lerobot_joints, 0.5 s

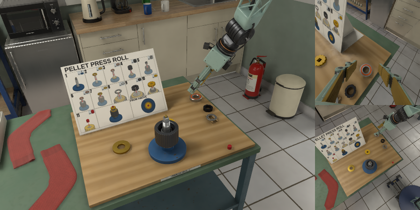R joints 2 57 96 82 18 66, 995 68 98, 41 29 -86, 56 -83 -1, 88. Torso joints 262. Camera 84 617 719, 77 -28 -57, -38 -92 -5
{"j1.pos": 2.2, "j2.pos": 56.9, "j3.pos": 95.6, "j4.pos": 82.0, "j5.pos": 18.1, "j6.pos": 66.2, "grip.pos": 50, "t1.pos": 261.6}

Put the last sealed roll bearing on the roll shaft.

{"j1.pos": 1.9, "j2.pos": 57.2, "j3.pos": 95.9, "j4.pos": 85.0, "j5.pos": 17.6, "j6.pos": 63.3, "grip.pos": 50, "t1.pos": 261.7}
